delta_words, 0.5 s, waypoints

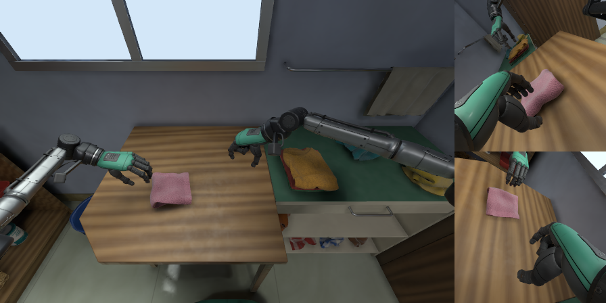R 52 444 409, -6 100 3, -91 -7 41, 39, tips 14 10 124, 15 84 125, 7 43 74, -10 41 66, -22 39 60. L -309 519 380, 32 95 1, -95 32 -2, 51, tips 15 -14 125, 21 -80 126, 4 -80 125, -13 -81 121, -28 -83 110. Base. Head 0 41. Camera 1375, 0 70 71, 100 0 0

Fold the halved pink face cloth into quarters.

R up 1 away 1 open 1t500500500i500500500m499500500r500500500l501500500 L up 3 tipaway 0 open 4t501502500i500498500m500499500r500498500l500499500 B500500500
